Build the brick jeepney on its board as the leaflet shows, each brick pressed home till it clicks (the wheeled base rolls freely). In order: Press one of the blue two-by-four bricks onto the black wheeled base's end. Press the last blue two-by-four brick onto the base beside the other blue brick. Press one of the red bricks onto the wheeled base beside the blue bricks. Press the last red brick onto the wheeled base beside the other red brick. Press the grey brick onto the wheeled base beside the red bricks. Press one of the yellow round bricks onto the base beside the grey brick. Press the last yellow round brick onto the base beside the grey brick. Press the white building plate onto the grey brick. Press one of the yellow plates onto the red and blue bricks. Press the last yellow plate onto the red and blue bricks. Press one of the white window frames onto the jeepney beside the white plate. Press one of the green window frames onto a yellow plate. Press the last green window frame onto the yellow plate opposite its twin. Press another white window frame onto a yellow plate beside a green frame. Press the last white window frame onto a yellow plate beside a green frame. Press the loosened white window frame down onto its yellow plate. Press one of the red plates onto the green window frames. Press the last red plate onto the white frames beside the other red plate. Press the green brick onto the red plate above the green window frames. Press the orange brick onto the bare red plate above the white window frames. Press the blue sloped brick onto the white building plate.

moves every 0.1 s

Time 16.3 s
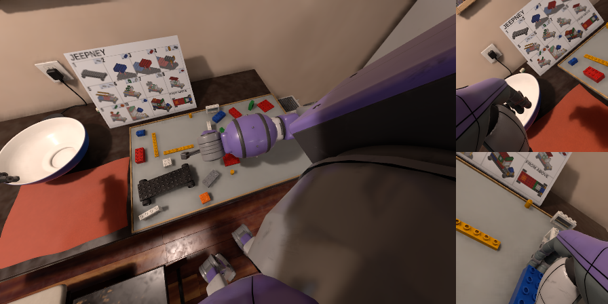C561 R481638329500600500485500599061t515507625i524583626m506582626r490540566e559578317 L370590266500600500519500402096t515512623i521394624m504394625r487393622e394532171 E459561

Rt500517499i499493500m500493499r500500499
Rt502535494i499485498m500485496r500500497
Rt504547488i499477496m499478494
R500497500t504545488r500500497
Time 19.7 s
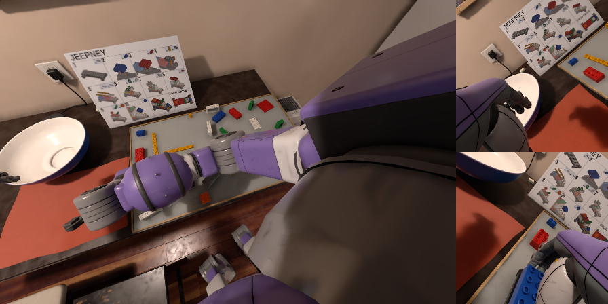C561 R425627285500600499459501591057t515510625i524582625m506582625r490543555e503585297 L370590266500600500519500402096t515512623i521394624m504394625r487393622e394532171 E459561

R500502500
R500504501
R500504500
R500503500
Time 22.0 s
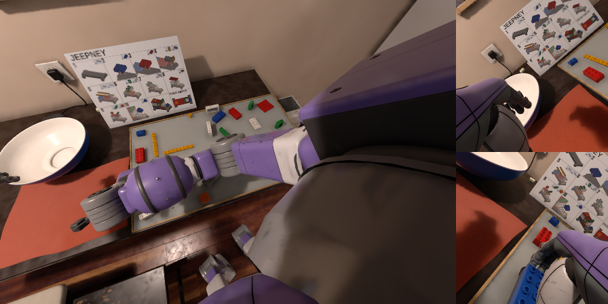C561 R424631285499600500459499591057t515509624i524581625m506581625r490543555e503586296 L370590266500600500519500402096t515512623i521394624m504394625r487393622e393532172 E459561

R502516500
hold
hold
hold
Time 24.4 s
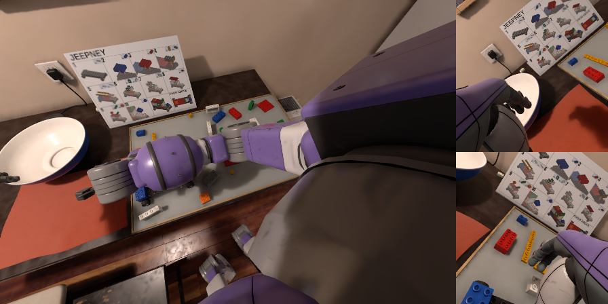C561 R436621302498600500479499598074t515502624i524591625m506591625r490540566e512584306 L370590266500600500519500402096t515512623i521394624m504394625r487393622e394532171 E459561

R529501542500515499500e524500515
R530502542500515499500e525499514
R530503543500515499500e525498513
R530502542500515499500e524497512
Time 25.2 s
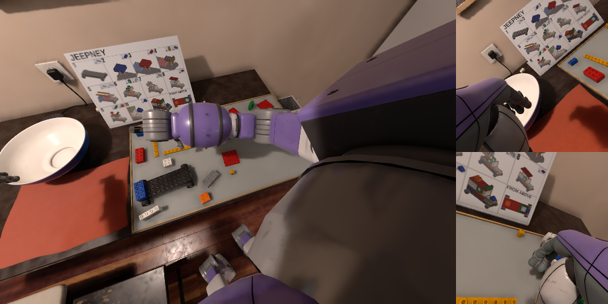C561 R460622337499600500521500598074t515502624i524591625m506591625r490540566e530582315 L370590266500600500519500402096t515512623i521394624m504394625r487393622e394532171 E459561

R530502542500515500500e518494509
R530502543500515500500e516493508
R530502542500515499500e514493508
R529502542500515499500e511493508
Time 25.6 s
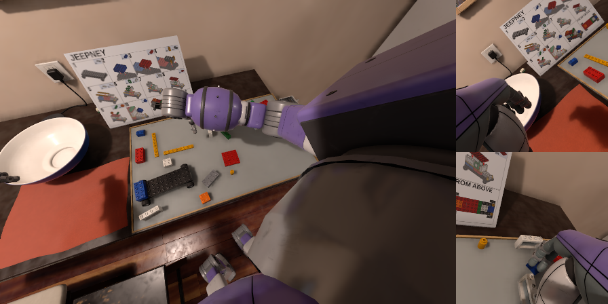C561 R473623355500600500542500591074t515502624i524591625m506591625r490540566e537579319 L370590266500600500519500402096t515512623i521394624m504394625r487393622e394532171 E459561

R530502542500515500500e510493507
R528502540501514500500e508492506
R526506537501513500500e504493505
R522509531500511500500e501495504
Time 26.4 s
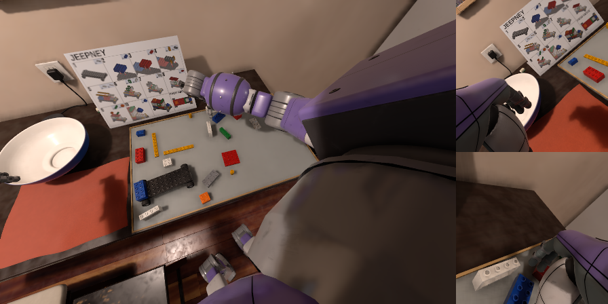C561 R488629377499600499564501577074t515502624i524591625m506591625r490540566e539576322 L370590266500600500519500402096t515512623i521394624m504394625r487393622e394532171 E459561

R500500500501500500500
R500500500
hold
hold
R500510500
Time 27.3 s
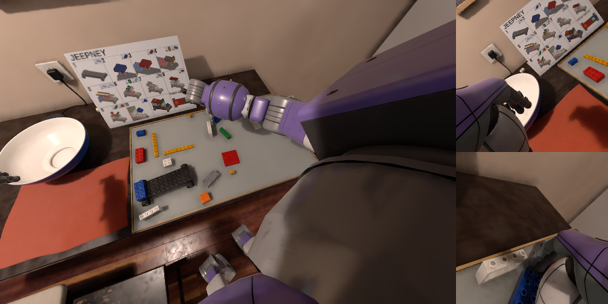C561 R489637377500600500564500576074t515502624i524591625m506591625r490540566e538578320 L370590266500600500519500402096t515512623i521394624m504394625r487393622e394532171 E459561

R500507500
R500504500
R500501500
hold
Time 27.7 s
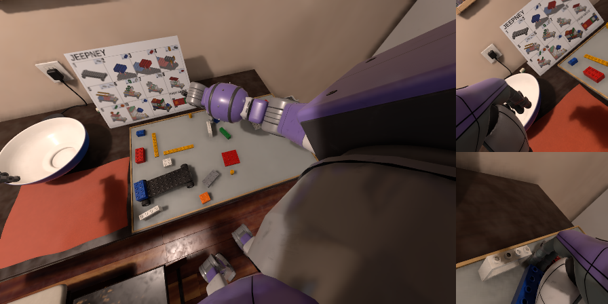C561 R489639376500600500564500577074t515502624i524591625m506591625r490540566e537579319 L370590266500600500519500402096t515512623i521394624m504394625r487393622e394532171 E459561

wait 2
Rt500505500i500495500m500495500
hold
Rt500505500i500495500m500495500
Rt500505500i500495500m500495500
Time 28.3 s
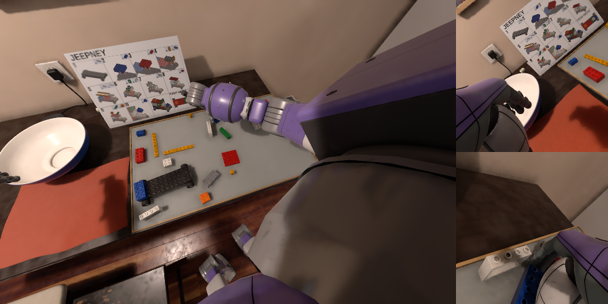C561 R489639377500600500564500576065t515507624i524587625m506587625r490540566e537579319 L370590266500600500519500402096t515512623i521394624m504394625r487393622e394532171 E459561

Rt500505500i500495500m500495500
Rt499500500i500495500m500495500
Rt500509500m500497500
Rt502527496i499489499m500489498r500500498
Rt504544489i498481497m500482495r500500497
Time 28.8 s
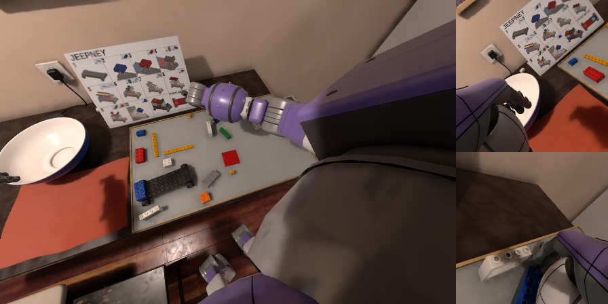C561 R489639377500600500564500576059t515509624i524583625m506583625r490540565e537579319 L370590266500600500519500402096t515512623i521394624m504394625r487393622e394532171 E459561

Rt504547487i498478496m499479494
R500497500t504547486i498475495m499476493r500500497
R500491500r500500497
R500485500
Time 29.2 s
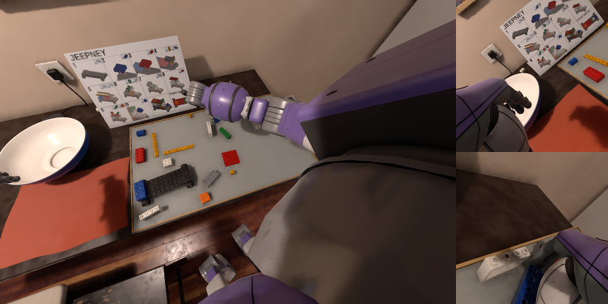C561 R489637376500600500564500576057t515511624i523583625m506583625r490540561e538578320 L370590266500600500519500402096t515512623i521394624m504394625r487393622e394532171 E459561

R500480500r500501497
R500483500
R500491500
Rr500501498
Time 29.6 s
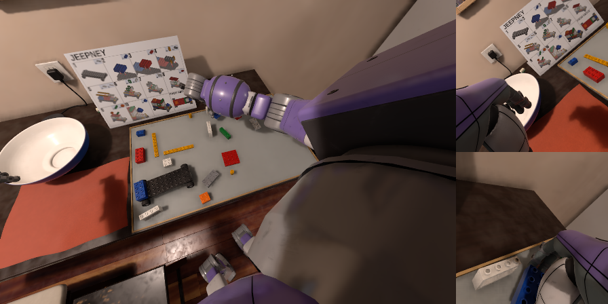C561 R489631377500600500564500577057t515511625i523583625m506583625r490541558e539577321 L370590266500600500519500402096t515512623i521394624m504394625r487393622e394532171 E459561

R500500500
hold
R497494496500499500500r500501499
R493483489500496500500e505496504
R486478478500492500500
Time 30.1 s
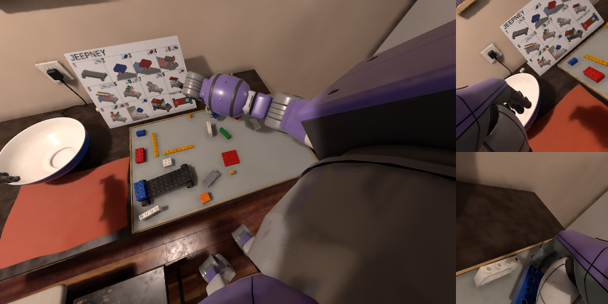C561 R487627374500600500562500578057t515511625i523583625m506583625r490543556e540576321 L370590266500600500519500402096t515512623i521394624m504394625r487393622e394532171 E459561

R479481466500488500500
R473487458499485500500
R471492456499484500500
R471495456500483500500e491506495
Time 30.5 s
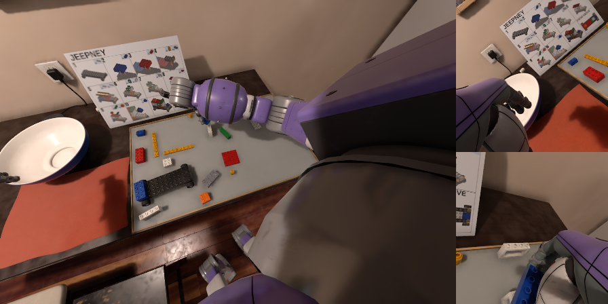C561 R477621358500600500545500589057t515511625i523583625m506583625r490543556e539578320 L370590266500600500519500402096t515512623i521394624m504394625r487393622e394532171 E459561

R471498456500484499500e489505495
R471500456499484500500
R470500454499483500500
R471501454499483500500
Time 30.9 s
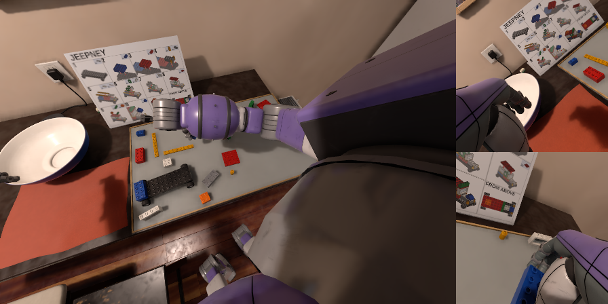C561 R465620339500600500522500598057t515511625i523583625m506583625r490543556e534581317 L370590266500600500519500402096t515512623i521394624m504394625r487393622e394532171 E459561

R470501454500483500500e480506491
R470502455500484500500e479505491
R471502456499484500500e478505489
R471502455499483500500e477505487
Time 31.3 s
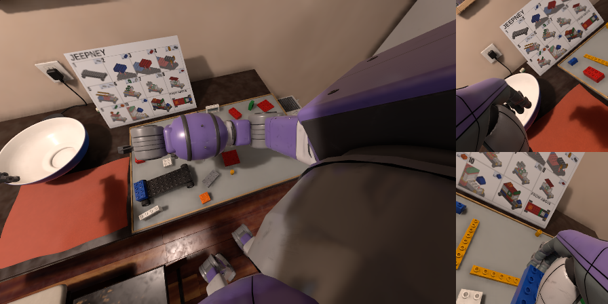C561 R452621320501600500498500600057t515511625i523583625m506583625r490543556e525584312 L370590266500600500519500402096t515512623i521394624m504394625r487393622e394532171 E459561

R470503454499483500500e476504486
R471504456500484500500e476503486
R472505457500484500500t503547486e477503485
R475506461499486500500e480502486
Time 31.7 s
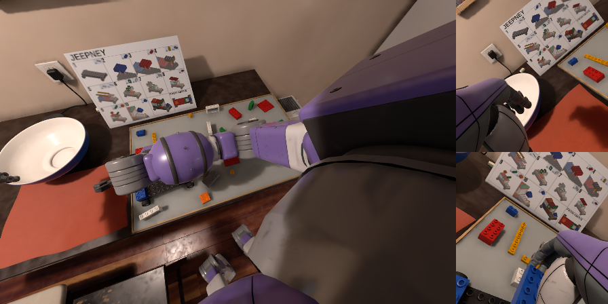C561 R440623300501600500473500596057t515511625i523582625m506583625r490543556e514585306 L370590266500600500519500402096t515512623i521394624m504394625r487393622e394532171 E459561

R479507467499488500500
R484508475500491501500
R490510483500494501500
R494509490500496500500
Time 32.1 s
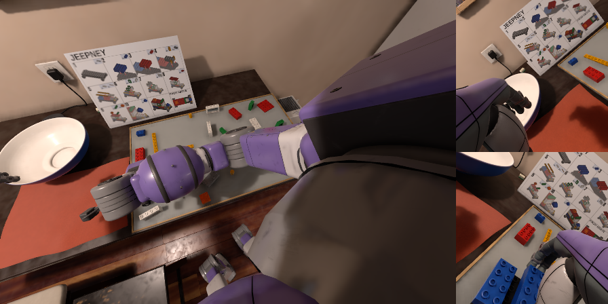C561 R432626289501600500460500592057t515511625i523582625m506583625r490543556e509586301 L370590266500600500519500402096t515512623i521394624m504394625r487393622e394532171 E459561

R497504496
hold
R500500500499500501500
hold
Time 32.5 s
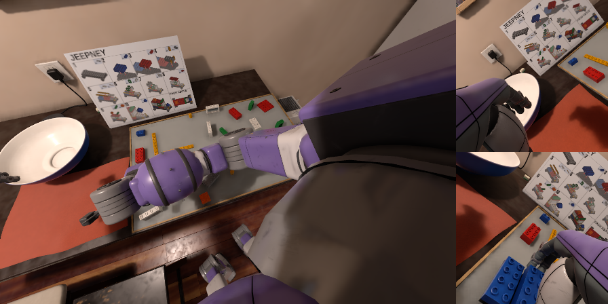C561 R432627288501600500459500591057t515511625i523582625m506583625r490543556e508587300 L370590266500600500519500402096t515512623i521394624m504394625r487393622e394532171 E459561

hold
hold
R499502500500501500500
R498503499
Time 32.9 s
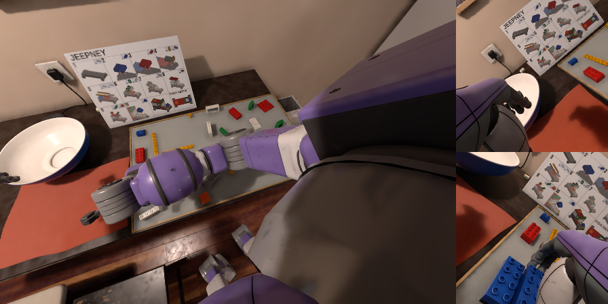C561 R431628288501600500459501591057t515511625i523582625m506583625r490543556e508587300 L370590266500600500519500402096t515512623i521394624m504394625r487393622e394532171 E459561

R498503499
R499503500
hold
R500501500
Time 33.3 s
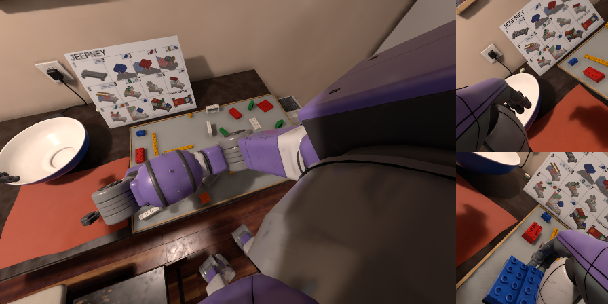C561 R431629288501600500459501591057t515511625i523582625m506583625r490543556e508587299 L370590266500600500519500402096t515512623i521394624m504394625r487393622e394532171 E459561

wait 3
R500501500
R500502500
R500502501
R499501501
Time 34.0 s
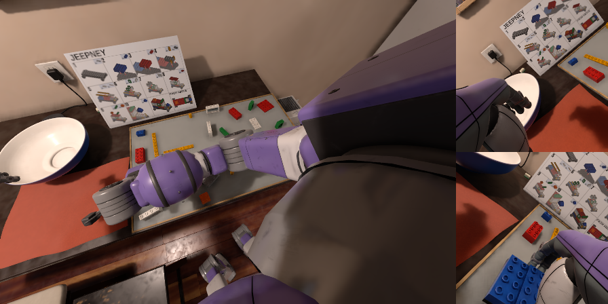C561 R431630288501600500459500591057t515511625i523582625m506583625r490543556e508587299 L370590266500600500519500402096t515512623i521394624m504394625r487393622e394532171 E459561

R500501500
R501501498
R501501499
R499501501
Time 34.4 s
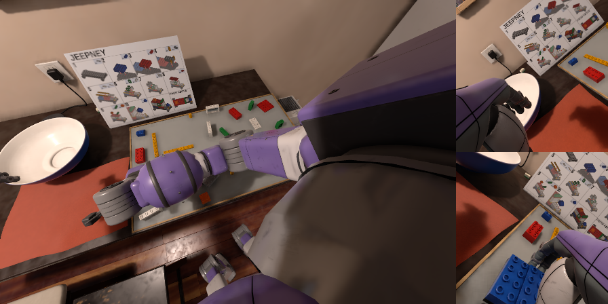C561 R431630287500600500459500591057t515511625i523582625m506583625r490543556e508587299 L370590266500600500519500402096t515512623i521394624m504394625r487393622e394532171 E459561

hold
R500502500
R501506500
R501511500501500500500
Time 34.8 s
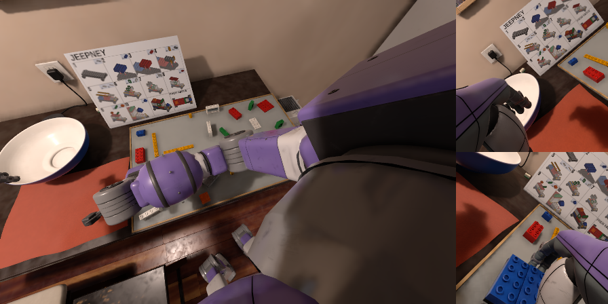C561 R431630288500600500459500591057t515510625i523582625m506582625r490543556e508587299 L370590266500600500519500402096t515512623i521394624m504394625r487393622e394532171 E459561

R501515500
R501518500
R502516501
R503515501
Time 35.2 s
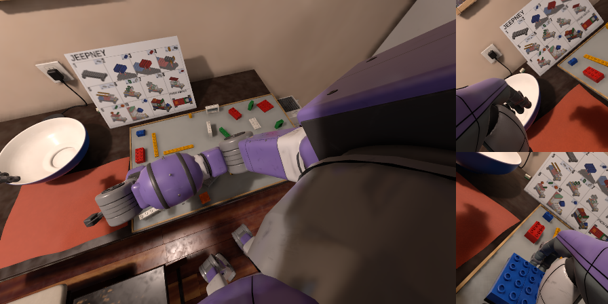C561 R430632288499600501460499591057t514509624i523581625m506581624r490543556e508588299 L370590266500600500519500402096t515512623i521394624m504394625r487393622e393532172 E459561

hold
hold
hold
R502508500500500499500t502526496i499488499m500489498e500499502
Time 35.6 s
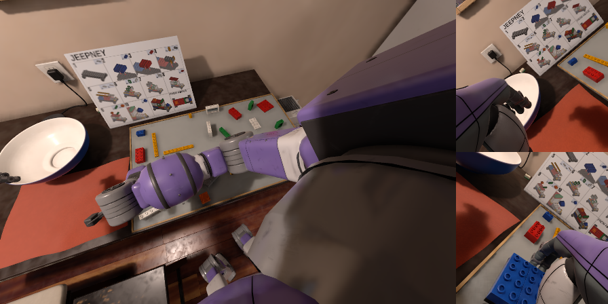C561 R430632288499600501460499591057t514509624i523581625m506581624r490543556e508588298 L370590266500600500519500402096t515512623i521394624m504394625r487393622e393532172 E459561

R500501500500500500500t501500500i500499500m500499500
R500501500t500499500i500501500m500501500
R500501500t500499500i500501500m500501500
Rt500499500i500502500m500502500
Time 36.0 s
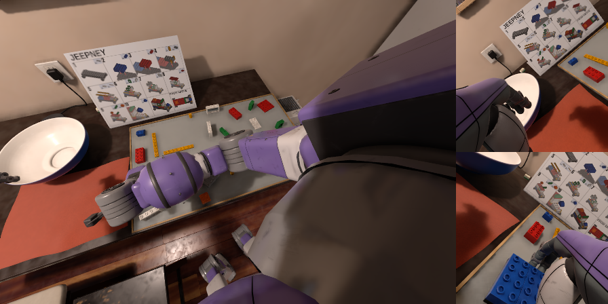C561 R430631288499600501460499591062t515506624i523583625m506583624r490543556e508587299 L370590266500600500519500402096t515512623i521394624m504394625r487393622e394532171 E459561

Rt500499500i500503500m500502500
Rt500493499i500508500m500509500r500499504
Rt500493500i500510501m500511501r500498506
Rt500496500i500506500m500507501r500498507
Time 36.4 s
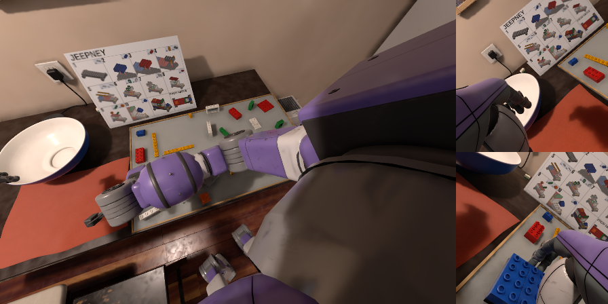C561 R430631288499600501460499591076t515501624i523591625m506591625r490542560e508587299 L370590266500600500519500402096t515512623i521394624m504394625r487393622e394532171 E459561

Ri500501500m500501500r500499505
Rt500502500m500499500r500499503
Rr500500502
R500498500t501499500i500502500m500501500
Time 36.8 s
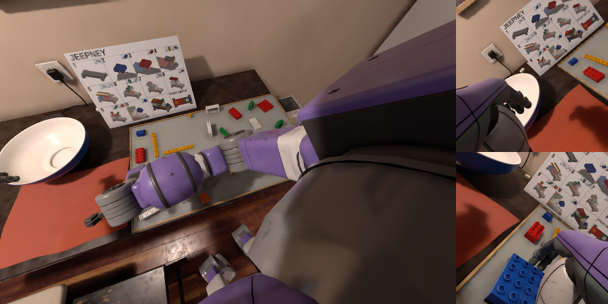C561 R430631288499600501460499591077t514501624i523592625m506593625r490540565e508587299 L370590266500600500519500402096t515512623i521394624m504394625r487393622e394532171 E459561

R503487503
R507474508500499500500
R515469519500498500500
R523472528500498500500e521490528
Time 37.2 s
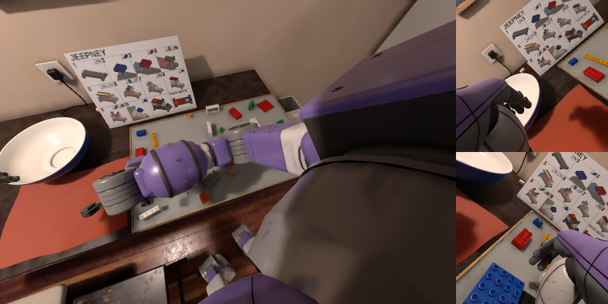C561 R435621293499600501458499591080t515499624i523594625m506594625r490540566e511585304 L370590266500600500519500402096t515512623i521394624m504394625r487393622e394532171 E459561

R529480535500497499500
R532488538500497499500
R533494539500497500500
R533498538500497500500e545486523
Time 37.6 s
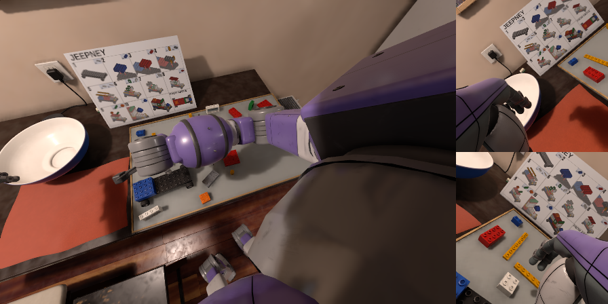C561 R448616309499600501454499589080t515499624i523594625m506594625r490540566e527581315 L370590266500600500519500402096t515512623i521394624m504394625r487393622e394532171 E459561

R534500540500496499500e547483522
R533502540500496499500e547482517
R533505540500497500500e548481514
R534505540500497500500
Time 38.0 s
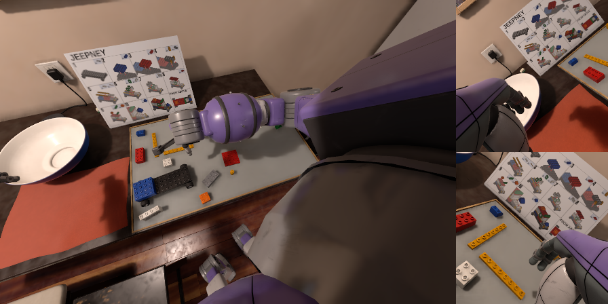C561 R463617326499600501449499586080t515499624i523594625m506594625r490540566e547573323 L370590266500600500519500402096t515512623i521394624m504394625r487393622e394532171 E459561

R534505540500497500500
R533504539500497500500
R534505540500497500500
R534505540500497500500
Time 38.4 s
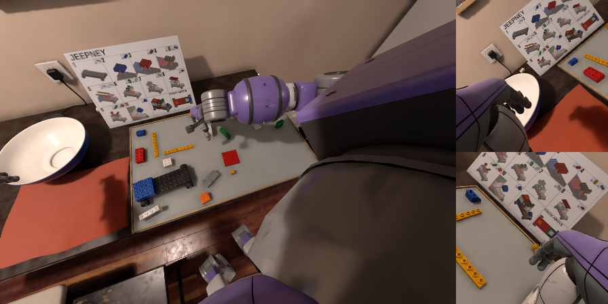C561 R477619343499600501445499583080t515499624i523594625m506594625r490540566e565564325 L370590266500600500519500402096t515512623i521394624m504394625r487393622e394532171 E459561

R533505539499497500500e530472501
R534505541500496500500
R534505541500496500500
R534506539500497500500
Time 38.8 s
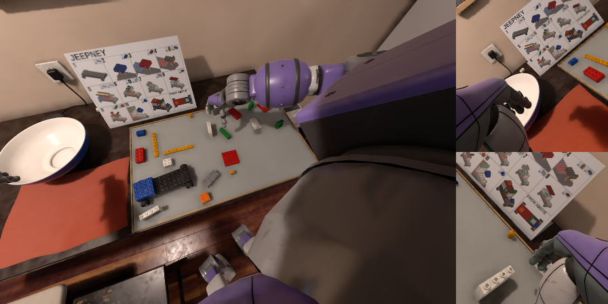C561 R491621360500600500440500580080t515499624i523594625m506594625r490540566e576553325 L370590266500600500519500402096t515512623i521394624m504394625r487393622e394532171 E459561

R533507539500497500500
R533508539500497500500
R528509534500497500500
R525510529
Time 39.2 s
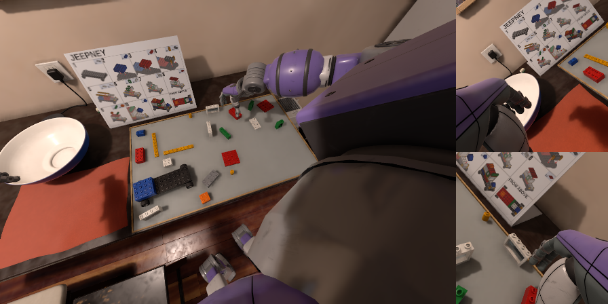C561 R504625376500600500437500577080t515499624i523594625m506594625r490540566e581548324 L370590266500600500519500402096t515512623i521394624m504394625r487393622e394532171 E459561

R518512522500499500500
R513512515500499500500
R507508508
hold
